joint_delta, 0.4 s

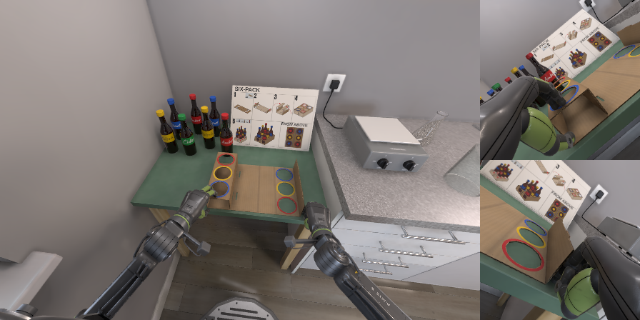R joints -4 35 -33 113 -34 -46 71, 459 -202 12, 52 0 -86, 85 -7 52, 0, tips 21 43 80, 18 45 123, 6 43 75, -10 40 66, -22 39 60. L joints -14 28 -19 125 -7 -32 29, 430 152 68, 55 -15 -82, -79 22 -58, 45, tips 15 -17 124, 24 -76 125, 6 -78 126, -10 -40 66, -21 -39 60. Torso joints 455. Base. Head 6 45. Camera 99 8 627, 71 8 -70, 11 -99 0

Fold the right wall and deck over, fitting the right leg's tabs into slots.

R502475494489485502503500t501501500i499503501m500500501r500500500l500500500 L506503493489509489499485t499499501i500499500m500512498l500500500 B500500500
